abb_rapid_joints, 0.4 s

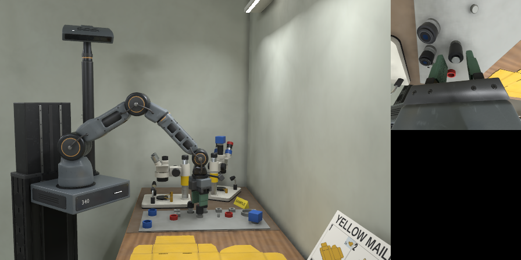R joints -35 50 87 0 43 -33, 484 299 875, 0 0 -100, 93 -36 0, 42. Torso joints 546. Base. Camera 1295 -915 1306, -56 82 -9, 82 57 1
MoveAbsJ [-35.3,50.0,87.0,-0.2,42.9,-33.4], vmax, fine, tool0;
g_MoveTo 41.7;
Set_torso [546.3];
Set_base [0.0,0.0,0.0];

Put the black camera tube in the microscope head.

MoveAbsJ [-35.3,53.6,86.0,-0.3,40.2,-33.4], vmax, fine, tool0;
Set_base [-0.2,0.0,0.0];
